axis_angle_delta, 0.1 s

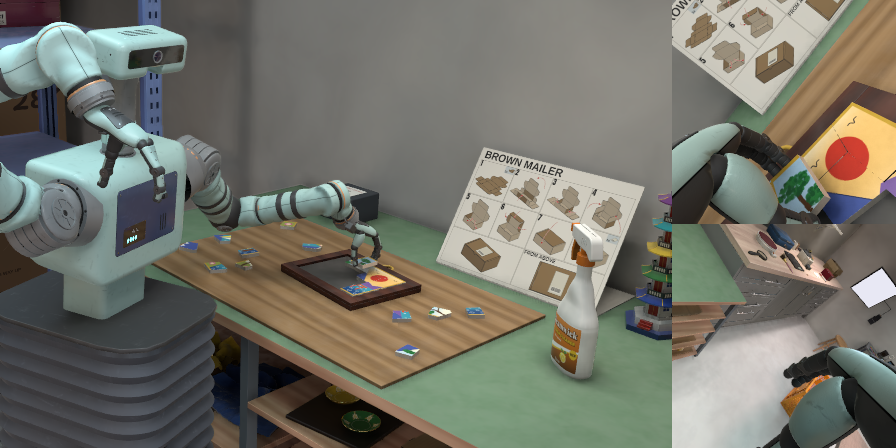R 364 -392 505, 0 0 -100, 100 0 0, 81, tips 13 -10 103, 18 89 104, 3 90 105. L 305 592 67, 2 3 -100, -47 -88 -4, 45, tips 13 -10 105, 18 -67 105, 3 -68 105. Base. Camera 1137 -1366 874, -40 86 -32, 90 44 5

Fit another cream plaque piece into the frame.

right position: 0.0 0.0 0.0
left position: -4.1 3.1 -0.2; rotation: 0.52 -0.18 0.84 4.2; gripper: 3.1; thumb: 0.1 -1.1 -0.1; index: 0.0 0.6 -0.1; middle: 0.0 0.6 -0.1
base: 0.0 0.0 0.0
